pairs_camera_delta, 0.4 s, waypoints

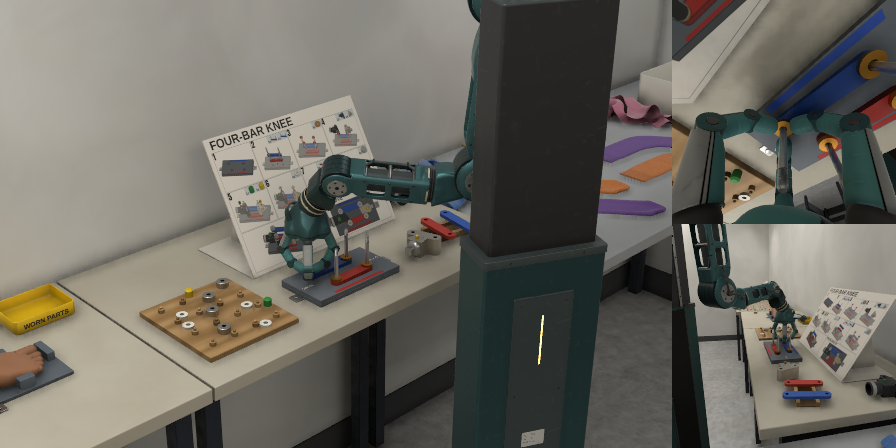R -55 102 2206, 1 90 43, 87 20 -45, 17, tips 0 -17 136, 14 8 136, -15 9 136. Base. Camera 1052, -1 -91 -42

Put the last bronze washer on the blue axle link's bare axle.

position x=+0 y=+0 z=+0 rotation rx=-0.5 ry=-0.7 rz=-0.4 grip=+5 thumb thumb_x=+0 thumb_y=-3 thumb_z=+0 index index_x=+2 index_y=+1 index_z=+0 middle middle_x=-2 middle_y=+1 middle_z=+0 | base forward=+0 left=+0 turn_left=+0.0
